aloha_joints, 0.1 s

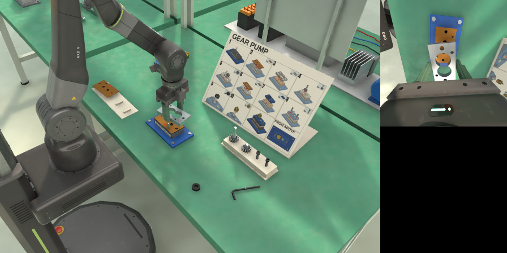R joints 6 24 112 -1 44 73, 396 -105 104, 0 -1 -100, 98 19 0, 59. Torso joints 477. Base. Camera -110 -808 879, 46 55 -70, 78 -63 1
[0.112, 0.420, 1.951, -0.011, 0.770, 1.271, 0.53, 0.477, 0.000, 0.000, 0.000]

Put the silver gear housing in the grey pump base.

[0.037, 0.433, 1.985, -0.002, 0.719, 1.500, 0.42, 0.477, 0.000, 0.000, 0.000]
